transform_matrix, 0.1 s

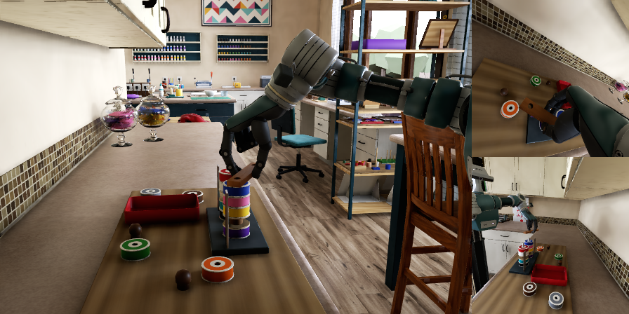R 505 54 184, 0 0 -100, 99 -14 0, 20, tips 15 28 124, 24 63 126, 6 63 125, -10 42 56, -22 42 51. Base. Camera 373 745 366, 21 -95 -22, -98 -21 0
matrix: 0.141 0.990 0.000 0.505 0.990 -0.141 0.001 0.054 0.001 -0.001 -1.000 0.184; gripper: 0.020; thumb: 0.015 0.028 0.124; index: 0.024 0.063 0.126; middle: 0.006 0.063 0.125; ring: -0.010 0.042 0.056; little: -0.022 0.042 0.051
base: 0.000 0.000 0.000

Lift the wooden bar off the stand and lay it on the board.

matrix: 0.310 0.951 -0.001 0.489 0.951 -0.310 0.002 0.096 0.001 -0.002 -1.000 0.171; gripper: 0.005; thumb: 0.015 0.037 0.122; index: 0.023 0.057 0.124; middle: 0.006 0.059 0.123; ring: -0.010 0.042 0.057; little: -0.021 0.041 0.051
